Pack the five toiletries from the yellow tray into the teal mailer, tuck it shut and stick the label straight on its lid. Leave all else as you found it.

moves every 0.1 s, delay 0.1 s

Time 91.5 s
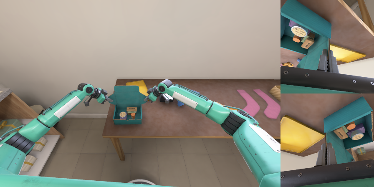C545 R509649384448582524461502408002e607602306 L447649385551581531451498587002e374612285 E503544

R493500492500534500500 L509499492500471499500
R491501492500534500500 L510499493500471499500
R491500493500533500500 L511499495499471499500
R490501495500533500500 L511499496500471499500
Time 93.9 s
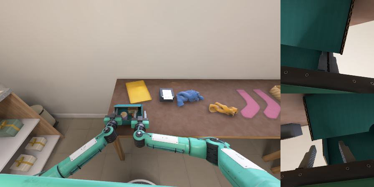C545 R500658362500522598400501500058e591631289 L456659372499521598400501499002e392643251 E503544

R512481471491487481500e531480508
R515480476489484477500e533471513
R516479479487482475500e532465516
R512478485487482475500e524462521
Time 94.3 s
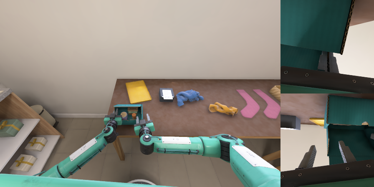C545 R505650349490535593406526480058e603624291 L455659372499521598400501499002e392643251 E503544

R507475491487482475500e514458527
R497469503486482474500e501453535 L500501499
R488464515486482475500e487448541
R481460522487482475500
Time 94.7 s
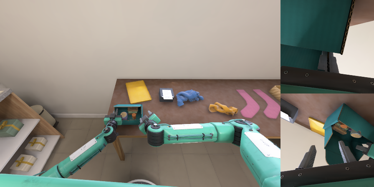C545 R507639345484558580431551449058e609606303 L455659372499521598400501499002e391643251 E503544

R478459525487482475500
R474462525487483476500
R471469523488484479500
R463480519490486482500
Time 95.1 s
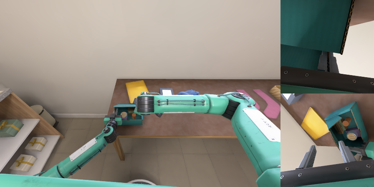C545 R500624355489575565465558427058e597582320 L455659372499521598400501499002e391643251 E503544

R457494515492489485500
R462508512494493490500
R472518510496495494500e464500504
R486524502497497497500
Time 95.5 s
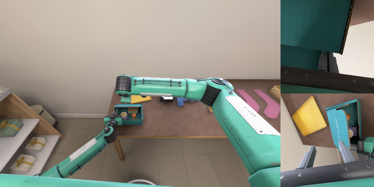C545 R481620364500586551496551414058e575573327 L456659372499521598400501499002e392643251 E503544

R496527494496499500500
R501528489495500501500
R502529488493500500500
R502531494492500500500
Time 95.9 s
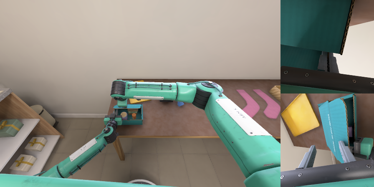C545 R477631363500589545500545411057e569577326 L456659372499520598400501499002e392643251 E503544

R502531500491501500500
R502523504493501501500
R502517505495500500500
R503515506
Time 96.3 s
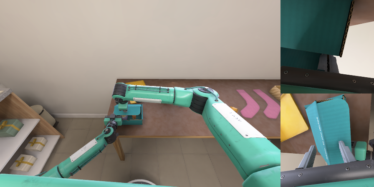C545 R477641362500595532499532405058e568583325 L455660372499518598400501499002e392643251 E503544

hold
hold
R503511505503501500500
L501497497496500499518
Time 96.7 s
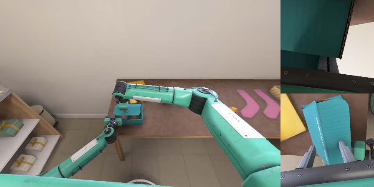C544 R477642362500596528500528404058e567584325 L455660373499518598400500499002e393643251 E503544

L501495490
L500492480
L499488468495501498500e481491486
L496489459493503498500e472484483
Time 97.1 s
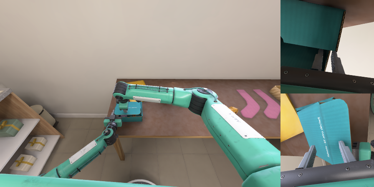C545 R477644362501596528500528404058e568584324 L456659368499519598400501499020e391643248 E503544

L489492468489508498500e459472493
L483495482484514497500e446456511
L484498500480517496500e443443533
L486501513478518496500e451437546
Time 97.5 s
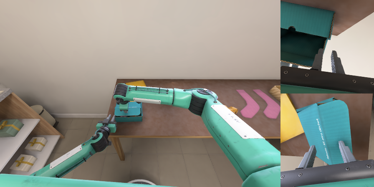C545 R477645363501595531499531405058e568585325 L451656355512535593401505510020e373631245 E503544

L489501520479516497500
L494501524482514497500
L498501526483513497500
L498500527484513497500
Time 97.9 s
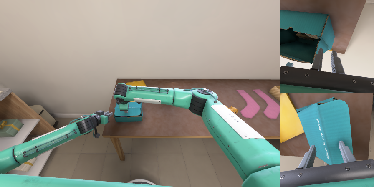C545 R478645363501595531499531405058e568585324 L447657363534559573406517530020e358607264 E503544

L498500526485513497500
L500501525485512497500
L501500525485511497500e515494532
L506502528483513497500e528514532
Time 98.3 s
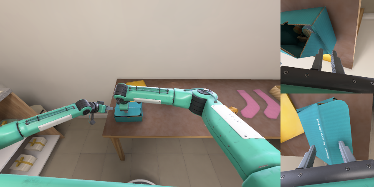C545 R478645363501595531499531405058e568585324 L445657375549572549414530542020e359593281 E503544

L513506533480516496500e544521544
L520508534480517496500
L526509531482515496500
L530511527484513497500
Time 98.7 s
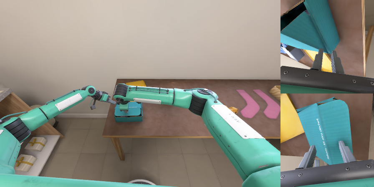C545 R478645363501595531499531405058e568585324 L450660389561578515427548549020e376600299 E503544

L537513517488509499500
L546515507492506500500
L545515498495504500500
L539513492
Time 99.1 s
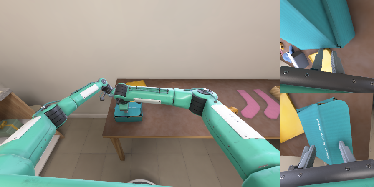C545 R477645362501595531499531405058e568585324 L466666398565576490437560549020e403602316 E503544

L526511489499500501500e513505502
L514511488
L506510492
hold
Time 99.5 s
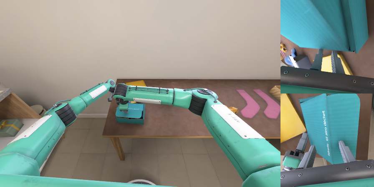C545 R477644363501595531499531405058e568585324 L478668396565575487439562549021e410604319 E503544

hold
hold
hold
hold
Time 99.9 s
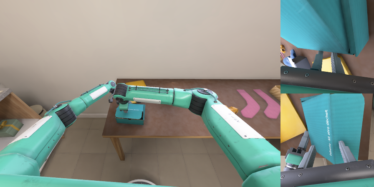C545 R477644362501595531499531405058e568585324 L479670395565575487438562548020e410604318 E503544

hold
R504503499499501500500 L502501498500502500500
R508508499498503500500 L506501499500503500500
R513513499497505500500 L510502500501505501500
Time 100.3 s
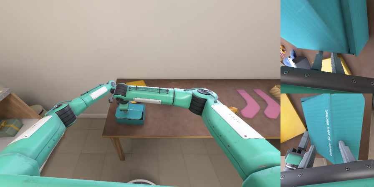C545 R478645362501595530499530405058e568585324 L479670395565575486439562549020e411604318 E503544

R516516499496505500500 L512502500501506501500
R514518502496504500500e505507497 L510502500500505501500
R509518505498503500500e501507497 L507501500500504501500
R505518505503501500500e500508497 L504501499
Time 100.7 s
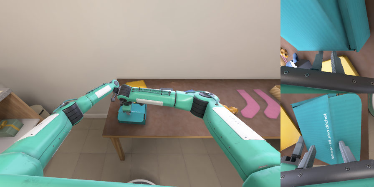C545 R482650362502597524493524403058e571588323 L483670396564575482442562554020e418603321 E503544

R502517502507500499500e500507497
R501513500509500499500
R501509499508500499500
R501505499505500500500
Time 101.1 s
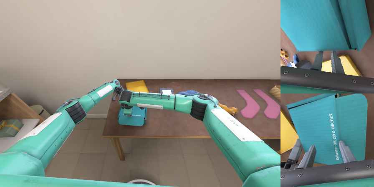C545 R483658363503595530491530405058e571591321 L485671396563575481443561555020e421603322 E503544

hold
hold
hold
R501493499
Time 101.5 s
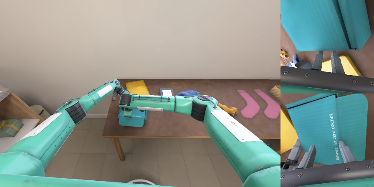C545 R483660363503594533491534406058e571592321 L485671396563575481443561555020e421603322 E503544

R501485499
R500477498
R500472496
R500470494501500500500
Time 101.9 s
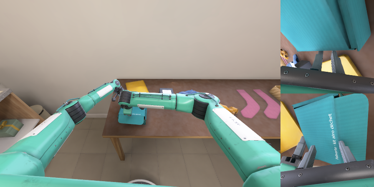C545 R483653362503594534491534406058e572590322 L485671396563575481443561555020e420603321 E503544

R499470492502500500500
R499473488503500499500e501487504
R499475485504500499500e500487504
R499480487504500499500e500490503
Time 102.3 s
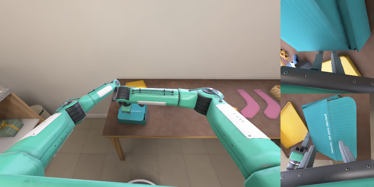C545 R483642359503593537491537407058e573584324 L484671396563575481443561555020e420603321 E503544

R500486490503500500500
R500492494
hold
hold
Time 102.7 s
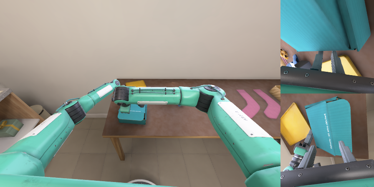C545 R482635355504591541492541409058e573581325 L484671396563575481443561555020e420603322 E503544

hold
R500504489492500501460
R500509477483500501460
R500514465475499502460
R500519458469499503472
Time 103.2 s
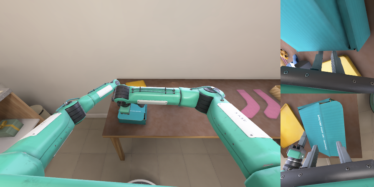C545 R482637351503596529491529405035e573583324 L484671396563576481443561555020e420603322 E503544

R500527465471500503500
R500533476477500502500
R500531487485499502500
R501524495491500501500
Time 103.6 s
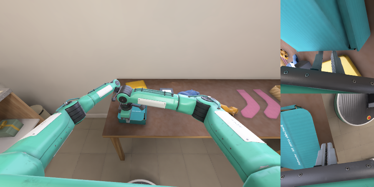C545 R482649336499599487492487401003e573595320 L484671396563576481443561555020e420603322 E503544

R501512498
R501503498
hold
hold
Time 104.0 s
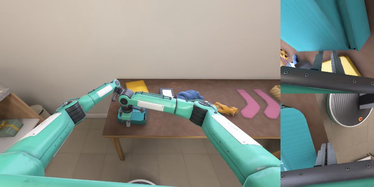C545 R482656335499598479492479403003e572599318 L484671396563576481443561555020e420603321 E503544

hold
hold
R501499500
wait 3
R501498503
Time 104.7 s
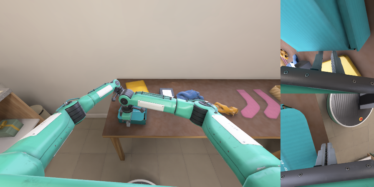C545 R482656335499598479492479402003e572599318 L484671396563576481443561555020e420603322 E503544

R502497508
R502497511
R502499513e496493503
R502502516503499500500
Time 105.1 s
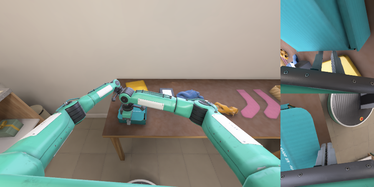C545 R482655339499598479492479403003e571598319 L484671396563576481443561555020e420603322 E503544

R502504518507500500500
R502506518512500499500
R502507519516500499500
R503508519519500498500
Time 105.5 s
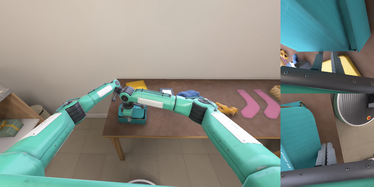C545 R483657345499599486492486401002e571596320 L484671396563576481443561555020e420603322 E503544

R503507519521500498500
R503506520524500498500
R503504520524500498500
R502502518521500499500
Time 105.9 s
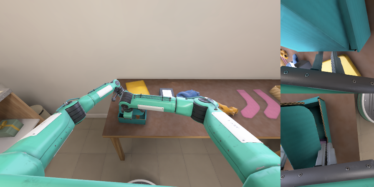C545 R484661354502598520492520402003e572594320 L484671396563576481443561555020e420603322 E503544

R502501514517500499500
R501500507510500499500
hold
hold
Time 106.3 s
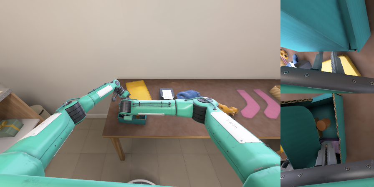C545 R484662361504590543493543410003e572594320 L484671396563576481443561555020e420603321 E503544

hold
R500496495499500500500
R500492490497500500500
R499486486495500501500e502493503
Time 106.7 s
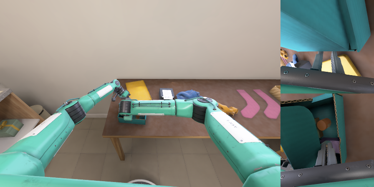C545 R484661360504590543493544410003e572594320 L484671396563576481443561555020e420603321 E503544

R498480483493500501500
R498473481490500501500
R498467482489500501500
R499463491491500501500
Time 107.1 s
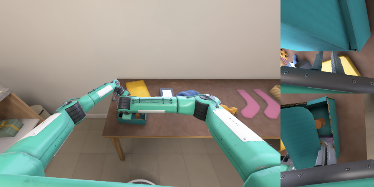C545 R483653353503594534492534406003e573591321 L484671396563576481443561555020e420603321 E503544

R500464499494500501500
R501470505
R501478506499500500500
R501488504
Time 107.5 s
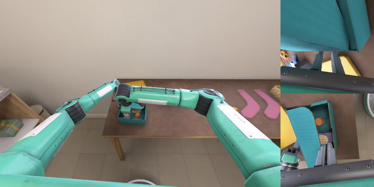C545 R483638353502597525492525404003e574585323 L484671396563576481443561555020e420603322 E503544

R501495500
hold
hold
hold
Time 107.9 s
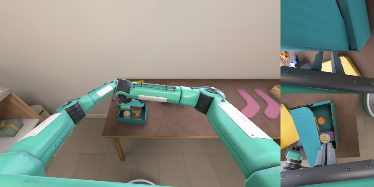C545 R483635354502597525492525403003e574583324 L484671396563576481443561555020e420603321 E503544

hold
hold
R501500498
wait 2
R500499499
hold
R500500496499500500500
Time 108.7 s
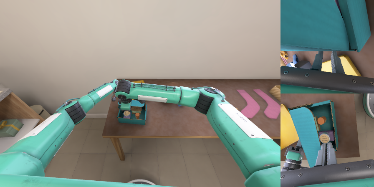C545 R483636354502597525492525403003e574583324 L484671396563576481443561555020e420603321 E503544

R500502490498500500500
R500504483498500500500e501503499
R499506477497500501500e501503499
R499499477495500501500e501503499
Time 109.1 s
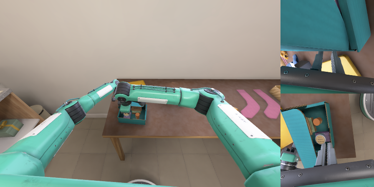C545 R483637349502598522492522403003e574584323 L484671396563575481443561555020e420603321 E503544

R499486481493500501500
R500476494492500501500
R502473513493500500500
R502476523494500500500
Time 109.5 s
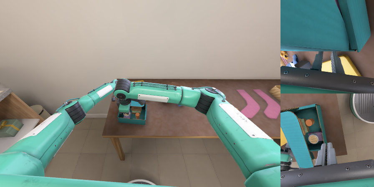C545 R482631344501599511491512401003e574583324 L484671396563576481443561555020e420603322 E503544

R502482522495500501500
R503489513497500501500
R502494505
R501498500
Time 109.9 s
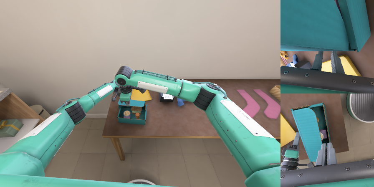C545 R483624352500600505491505400003e572579325 L485671396563576481443561555020e420603321 E503544

hold
hold
R502501505499500500540
R502503512499500500540
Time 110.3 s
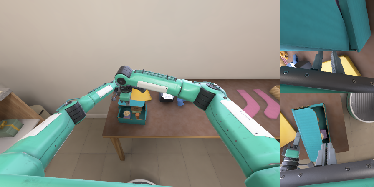C545 R483624353500600505491505400003e572579325 L484671396563576481443561555020e420603321 E503544

R502504518498500500540
R503505522497500500540
R503504519498500500534
R502503513499500501500
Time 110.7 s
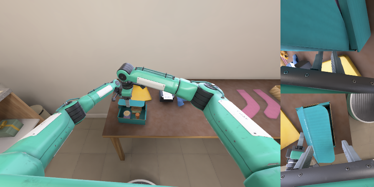C545 R484627361501600501491501400082e570579325 L484671396563576481443561555020e420603321 E503544

R501502507
R501504501500500500500
R501512499
R501520498
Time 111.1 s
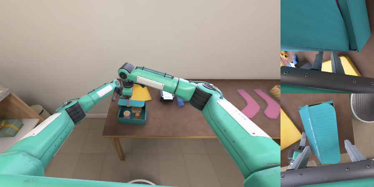C545 R484629364500600500491500400085e569579325 L484671396563576481443561555020e420603321 E503544

R501523494501500500500
R500521491503500500500
R500520488505500500500e505509497
R500519487508500499500
